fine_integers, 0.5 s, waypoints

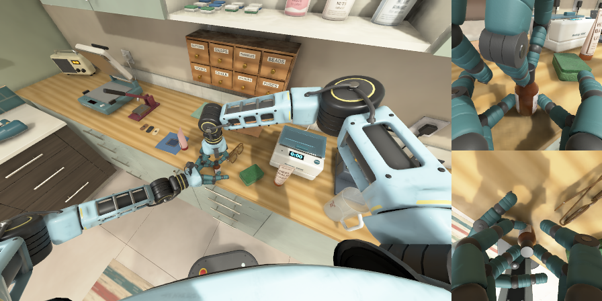R 493 -33 75, 9 1 -100, 8 -100 0, 33, tips 19 -25 131, 19 24 131, -19 15 129, -19 -14 129. L 474 -32 41, 40 -90 -17, -91 -41 0, 112, tips 19 71 129, 19 -71 129, -19 -21 129, -19 21 129. Camera 139 -22 575, 61 -9 -79, -16 -99 -1
49310,-3261,7506,-31325,-1244,-1376,3300,1857,-2471,13115,1857,2449,13125,-1857,1467,12930,-1857,-1442,12918,47425,-3201,4092,16631,-10836,13986,11170,1857,7125,12925,1857,-7124,12906,-1857,-2086,12948,-1857,2071,12939

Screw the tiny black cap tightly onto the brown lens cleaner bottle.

48373,-4936,7446,-27546,15953,-1188,3311,1857,-2557,13118,1857,2482,13132,-1857,-182,12216,-1857,176,12217,47431,-3227,4100,16635,-10836,13983,11170,1857,7119,12930,1857,-7115,12914,-1857,-434,12363,-1857,432,12359
